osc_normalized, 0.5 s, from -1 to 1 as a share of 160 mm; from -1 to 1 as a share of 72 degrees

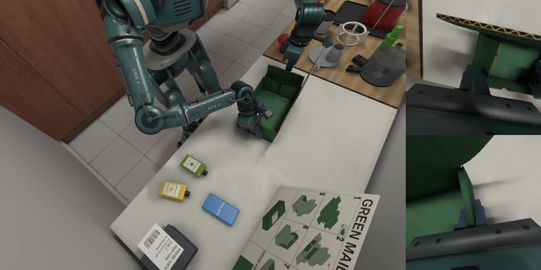R 503 -119 26, 49 4 -87, 7 -100 0, 9. L 466 124 141, 0 1 -100, 7 -100 -1, 9. Base. Camera 599 -526 710, -35 35 -87, 79 61 -8

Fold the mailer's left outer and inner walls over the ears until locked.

[0.000, 0.000, 0.000, 0.000, 0.000, 0.000, 1.00, 0.031, -0.132, -0.079, 0.006, -0.096, -0.002, -0.32, 0.000, 0.000, 0.000]
